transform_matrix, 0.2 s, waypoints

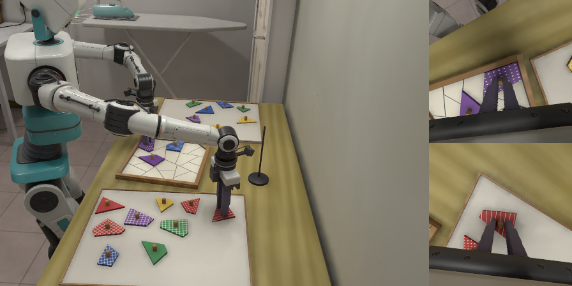R 518 -574 29, 0 0 -100, 0 -100 0, 24. L 380 -85 34, 0 0 -100, 66 75 0, 12. Base. Camera 120 -1442 832, 33 80 -51, 93 -36 4
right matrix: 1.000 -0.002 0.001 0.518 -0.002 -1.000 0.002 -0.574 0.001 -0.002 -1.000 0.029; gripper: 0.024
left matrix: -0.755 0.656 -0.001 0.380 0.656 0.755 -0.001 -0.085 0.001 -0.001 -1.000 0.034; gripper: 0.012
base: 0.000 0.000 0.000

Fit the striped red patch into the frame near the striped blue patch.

right matrix: 1.000 -0.003 0.001 0.518 -0.003 -1.000 0.001 -0.574 0.001 -0.001 -1.000 0.029; gripper: 0.000
left matrix: -0.755 0.656 -0.002 0.380 0.656 0.755 0.000 -0.084 0.002 -0.001 -1.000 0.032; gripper: 0.024
